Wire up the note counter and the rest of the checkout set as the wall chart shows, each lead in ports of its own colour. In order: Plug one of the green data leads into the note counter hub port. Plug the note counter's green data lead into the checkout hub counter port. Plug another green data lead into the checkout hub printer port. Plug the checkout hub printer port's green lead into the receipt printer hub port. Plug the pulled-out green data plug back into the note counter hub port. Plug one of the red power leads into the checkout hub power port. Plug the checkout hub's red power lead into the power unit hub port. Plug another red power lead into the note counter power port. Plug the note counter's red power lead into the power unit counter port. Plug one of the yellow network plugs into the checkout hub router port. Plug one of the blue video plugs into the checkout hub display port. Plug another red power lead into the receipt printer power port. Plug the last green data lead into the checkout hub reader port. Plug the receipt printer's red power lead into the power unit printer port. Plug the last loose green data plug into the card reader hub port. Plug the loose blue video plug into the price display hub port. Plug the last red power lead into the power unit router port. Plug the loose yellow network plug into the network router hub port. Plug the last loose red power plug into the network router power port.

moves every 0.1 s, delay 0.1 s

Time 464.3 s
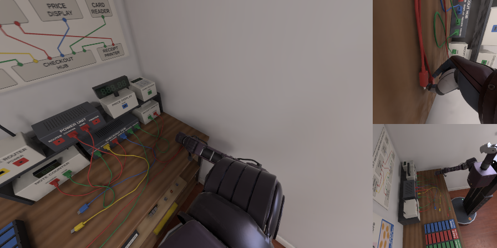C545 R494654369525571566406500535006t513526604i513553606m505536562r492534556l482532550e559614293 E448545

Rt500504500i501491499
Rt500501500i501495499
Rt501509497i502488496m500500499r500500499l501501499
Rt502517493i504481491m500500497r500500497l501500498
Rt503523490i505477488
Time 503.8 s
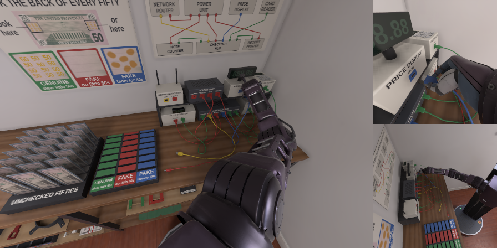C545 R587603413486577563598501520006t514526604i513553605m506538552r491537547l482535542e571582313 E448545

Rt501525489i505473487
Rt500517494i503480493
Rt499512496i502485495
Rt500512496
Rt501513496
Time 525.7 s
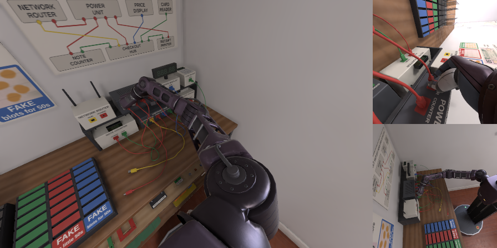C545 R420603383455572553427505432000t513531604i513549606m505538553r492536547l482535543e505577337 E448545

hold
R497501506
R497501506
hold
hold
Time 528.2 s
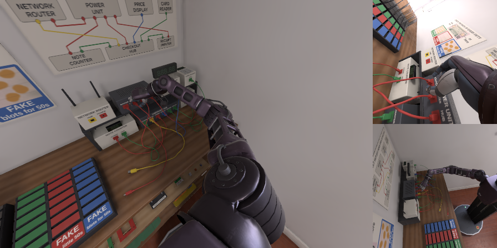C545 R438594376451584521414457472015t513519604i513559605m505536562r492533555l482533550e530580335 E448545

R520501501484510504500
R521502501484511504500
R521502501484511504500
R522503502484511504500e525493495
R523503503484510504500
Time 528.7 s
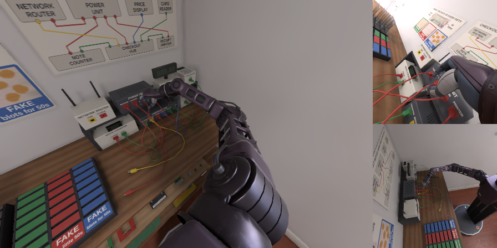C545 R449595377447584507416446503015t513519604i513559605m505536562r492533555l482533550e542579333 E448545

R525504503484511504500
R526504503484511503500
R528504503484511503500
R531505503484510504500
R534506504484510504500
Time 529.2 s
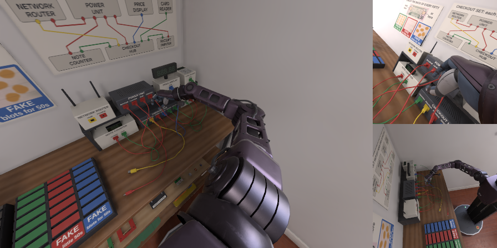C545 R464597379441580493423446535015t513519604i513559605m505536562r492533555l482533550e555574329 E448545

R536506504485510503500e523493488
R533506503487509502500e519500488
R528506502490507502500e515509487
R517503501
R506501500498501500500
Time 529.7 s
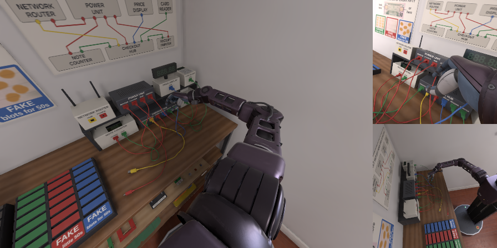C545 R479600380436575486432452555015t513519604i513559605m505536562r492533555l482533550e563574323 E448545

hold
hold
R500500499
hold
B500502500
B502508501
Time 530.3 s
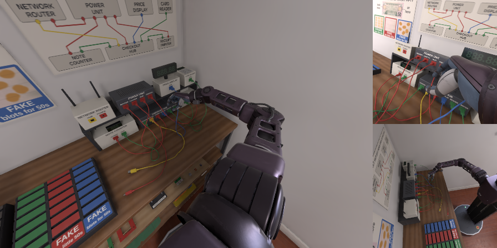C545 R479600380436575486432453556015t513519604i513559605m505536562r492533555l482533550e563574323 E448545

B504518501
B506528502
B508536503
B510544504
B512551504
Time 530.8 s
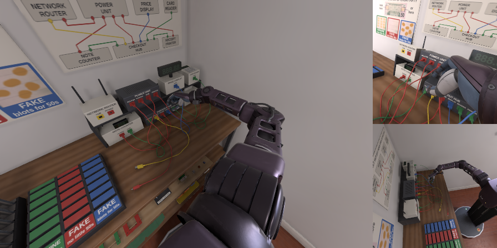C545 R478600380436575486432452556015t513519604i513559605m505536562r492533555l482533550e561574321 E448545

B513557504
B514562505
B514565505
B515567506
B515569506
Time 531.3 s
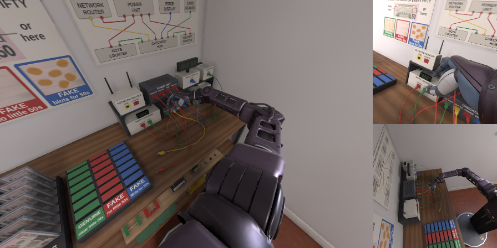C545 R479600380436575486432453556015t513519604i513559605m505536562r492533555l482533550e560574321 E448545

B515568505
B515566505
B514562505
B512557505
B511552504
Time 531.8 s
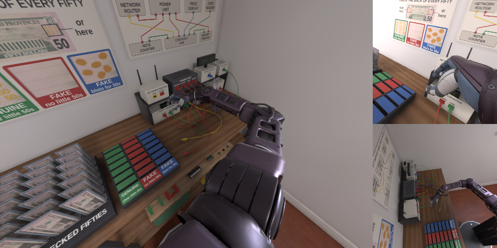C545 R479600381436575486432453556015t513519604i513559605m505536562r492533555l482533550e562574322 E448545

B510546504
B509537503
B507529502
B504519501
B502510501
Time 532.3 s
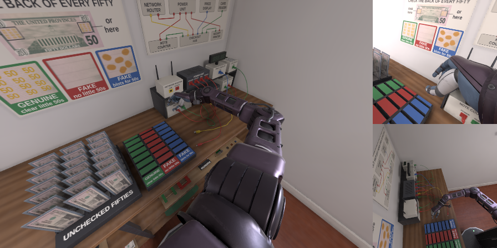C545 R479600381436575486432453556015t513519604i513559605m505536562r492533555l482533550e564574323 E448545

hold
hold
hold
hold
R500500498
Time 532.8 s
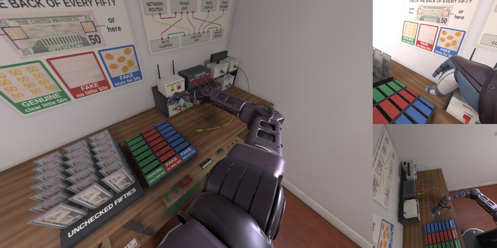C545 R479600381436575486432453556015t513519604i513559605m505536562r492533555l482533550e563574323 E448545

R509505500498503499500
R519512502495505498500
R529518504492507498500
R536521505491509497500
R541525505490511496500
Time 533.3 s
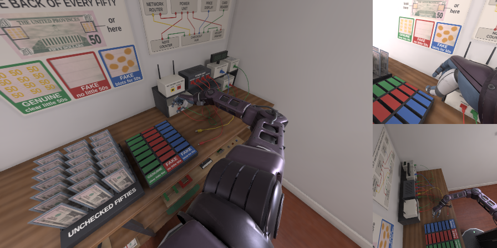C545 R488606382436575485436459565015t513519604i513559605m505536562r492533555l482533550e568576319 E448545

R543526505489512496500
R544527506489512496500e510503489
R545528506489512496500e508502492
R544528507489511496500e504503494
R543529506489511496500e502502496
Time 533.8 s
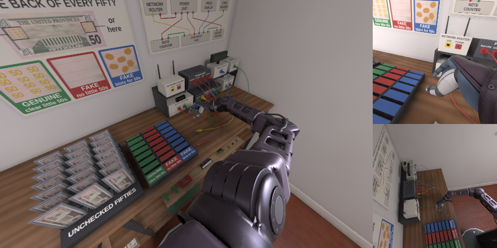C545 R511620385438576483449477583015t513519604i513559605m505536562r492533555l482533550e573578313 E448545

R539533506489512496500
R532536504489511496500
R522537503490510496500
R512536502492509497500
R504529501496506498500
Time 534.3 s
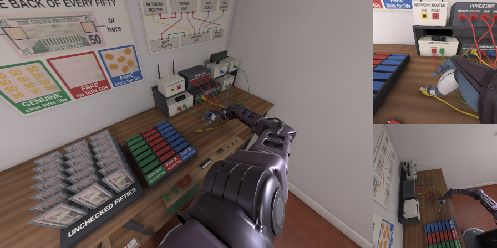C545 R528638388439576480466497594015t513519604i513559605m505536562r492533555l482533550e569583314 E448545

R500521499
R499511499500500499500
hold
hold
hold
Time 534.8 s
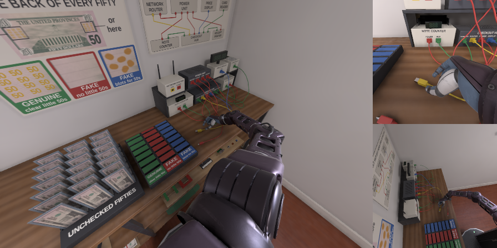C545 R529646388439577480469500595015t513519604i513559605m505536562r492533555l482533550e566587314 E448545

hold
hold
R498499499
hold
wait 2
R492504497500503500500
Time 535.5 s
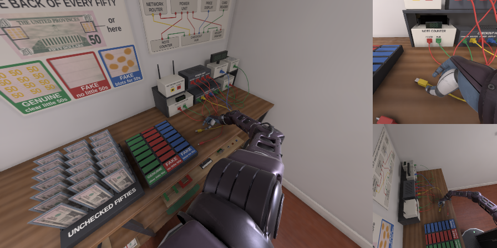C545 R529646388439577480469500595015t513519604i513559605m505536562r492533555l482533550e567587314 E448545

R485508496500506500500
R483512496500507500500
R486514497500507500500
R491514497
R496511498
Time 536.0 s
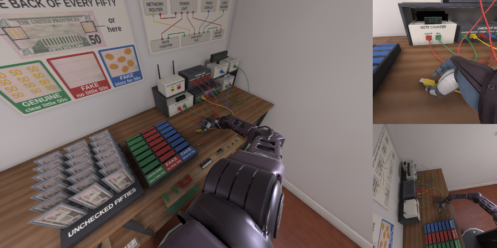C545 R522652387437576486479500598015t513519604i513559605m505536562r492533555l482533550e567590312 E448545

R498507499
hold
Rt499501500
hold
Rt499505500i500495500
hold
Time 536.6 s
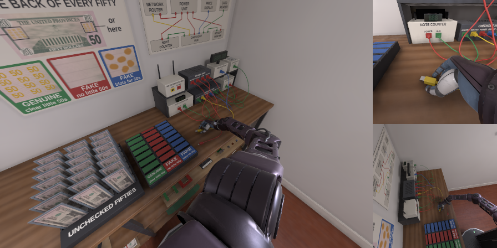C545 R522654388437576486479500598014t513520604i513558605m505536562r492533555l482533550e565592312 E448545

hold
Rt499504500i500494500
Rt499504500i500494500
Rt499504500i500494500
Rt500505500i501494499
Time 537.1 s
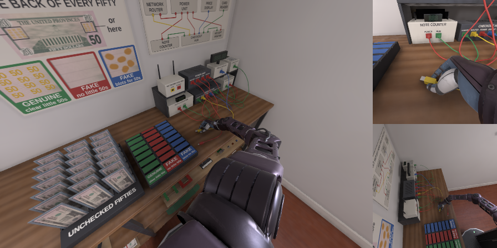C545 R522654388437576487479500598006t513526605i513552606m505536562r492533555l482533550e566592312 E448545

Rt500501500i501496499
Rt500511496i502486495m500500499r500500499l500500499
Rt501521491i504477490m500500497r500500497l500500498
Rt502527488i505473486l501500498
Rt503528487i506472485m500500497l501500498
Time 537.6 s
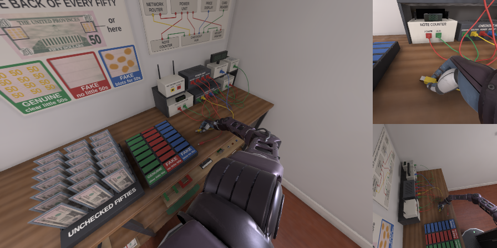C545 R522654388437576486479500598002t513528604i513549605m505536560r492533553l482533549e566592312 E448545

Rm500500497r500500498l501500498
Rt503528487r500500498
Rm500500497r500500498l500500498
Rt502526488r500500498l500500498
R500499499500501500500i505474487m500500497r500500498
R500488499t502524489i505475487r500500498l500500498e508487502
R500474499498502501500t501521492i504478490m500500498
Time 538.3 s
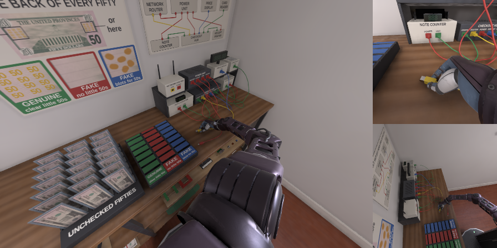C545 R522652387437576487480500598002t513528604i513549605m506537555r492533549l482533545e567590312 E448545

R500461500494504503500t501513496i502485495m500501498r499501498l500501498
R499455500490506505500t501515495i503483494e514466504
R496454503487508507500t502518493i503481492e509471504
R494459506485509508500t502519493i503480491r500501500l500501499e504479503
R491467510485510508500t503520492i501479490e497486509
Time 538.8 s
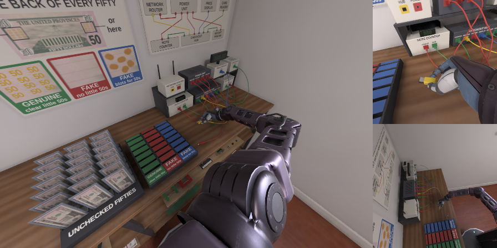C545 R521631389428567482491516598002t511528604i519548606m506538553r492534547l482534543e573574314 E448545

R488473515484510508500t506521491i499478489r500501500e489487516
R486480517484510508500t508522491r500501499e484490518
R486485518485510508500t508521492i502481491e481493519
R487489517486510508500t506524490i504479490r500501499e481498516
R487490516486510507500t503517494i502485494m500501499e481503513
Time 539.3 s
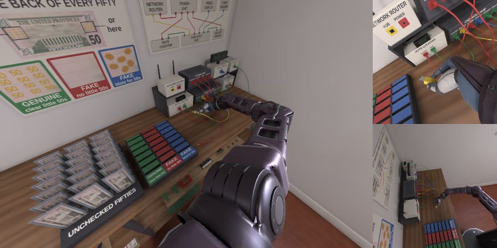C545 R514621398416550480504543590003t514527604i516549606m506538553r492535547l482535542e566569323 E448545

R487491514486510507500t502512497i499490496
R487490513486510508500t502513496i501489496
R486490512485510508500t502515495i502486495
R485490510485510507500t501513496i502488496
R485490508487510506500t502515495i503485494
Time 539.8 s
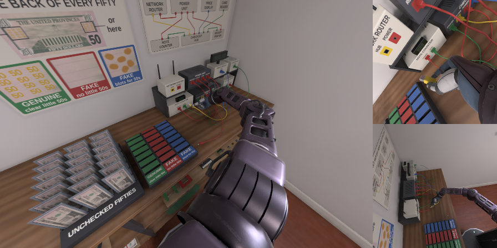C545 R508616405407533485511567574004t515527604i513550606m506539552r492536547l482535542e556573328 E448545

R486489507491510503500t501514495
R487488505498510496500t501512496i502487495
R486486503505509489500
R486486500508509485500t501513496i502486495
R485486499509509485500
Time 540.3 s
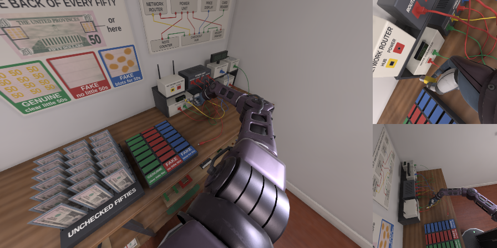C545 R501610409409542500530565569004t515527604i513550606m506538552r492536547l482535542e558566329 E448545

R485487499509508485500
R485488500509508485500
R486489502509509485500
R486490503510509485500
R486492505510509485500t501515495i501484494m500499501
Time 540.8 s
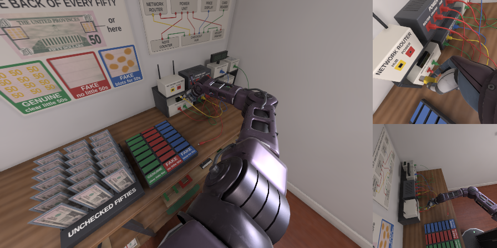C545 R494605410425563521556542572004t515527604i515550606m506538552r492536547l482535542e556565330 E448545

R486494506510509485500t501518493i501482492
R487495507509510484500t502520492i502479491
R487496507509510484500t502523491i504477490e471514509
R487497507509509484500t503525489i505475488e470512508
R488498508509508485500t503527488i506473486
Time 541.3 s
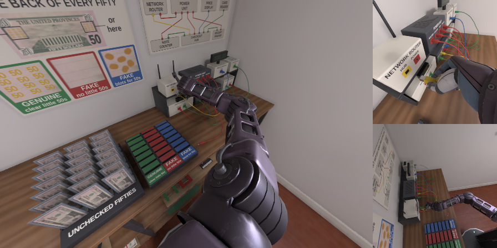C545 R488603415450575543575512565003t514528604i513549606m506537553r492536547l482535542e543573334 E448545

R488499510507506489500t503525489i505474487
R488499511504503495500t502524490i505475488
R492499508t502523490i505476488
Rt501520492i504479490
Rt500512496i502487495m500501499
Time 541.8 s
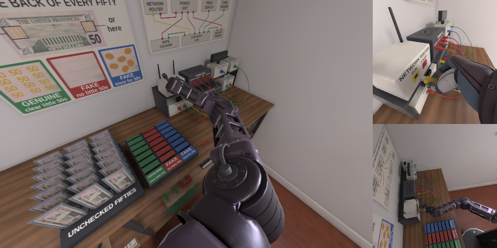C545 R484603420460577550579500562003t514528604i513549606m506537553r492536547l482535542e532576336 E448545

Rt500509497i502490496
hold
Rt501510497i502489496
Rt501513496i502487495m500499501
R501500498i502486495
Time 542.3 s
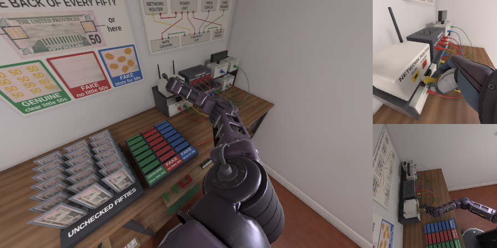C545 R484603420460577551579500562004t514527604i513550605m506538552r492536547l482535542e532576336 E448545

hold
hold
R500499499
hold
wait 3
R498498502497500496500
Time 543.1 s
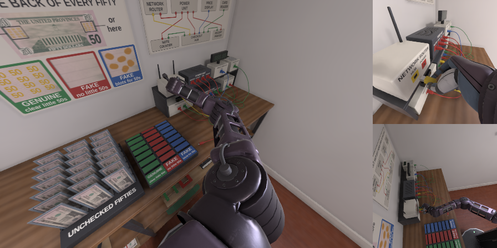C545 R485603420460577551579500562004t514527604i513550605m506537553r492536547l482535542e533576336 E448545

R496498505495500494500
R495498505
R496499504499500498500
R497498503
R497498502
